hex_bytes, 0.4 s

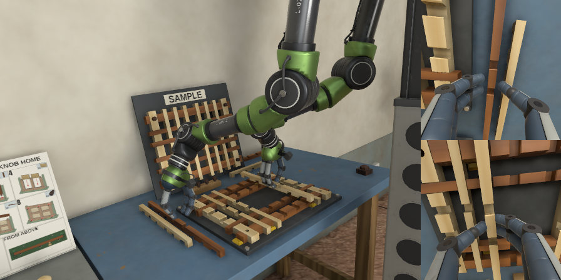R 189 432 1003, 0 100 1, -79 1 -61, 11, tips 0 -14 144, 12 14 146, -12 14 146. L -130 443 851, 0 100 0, -79 0 -62, 24, tips 0 21 145, 12 -19 146, -12 -20 147. Base. Camera 494, -2 25 97, 100 8 0

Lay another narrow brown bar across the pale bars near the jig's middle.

7EA80583878C81880FFFF8008008008008008008008008008017FA8827EB811800D258007EF8008008157FD8008217FA800800800
